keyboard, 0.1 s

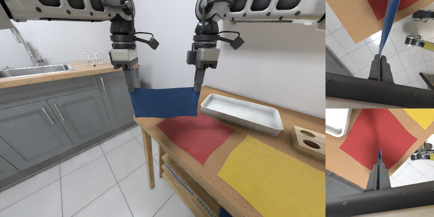R 121 135 362, 0 100 0, 2 0 -100, 2. L -108 136 359, 0 100 -1, 2 -1 -100, 2. Base. Head -7 31. Camera 325, 0 52 85, 100 0 0

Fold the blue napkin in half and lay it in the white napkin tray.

R> z3 L> x2 B 9 0 -3.6
